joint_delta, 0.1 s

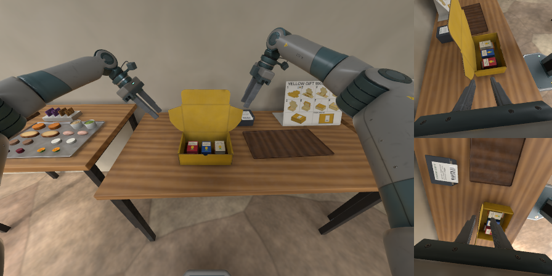R joints 103 26 -86 54 -71 93 -61, 775 -187 269, 2 31 -95, -100 -3 -4, 43. L joints 101 42 -92 69 125 -81 -64, 727 240 236, 2 -56 -83, -100 0 -3, 45. Torso joints 608. Base. Head 0 39. Camera 143 2 564, 77 0 -64, 0 -100 0

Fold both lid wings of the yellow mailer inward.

R500500499503497496502500 L482422507360502482438500 B500500500 E500500
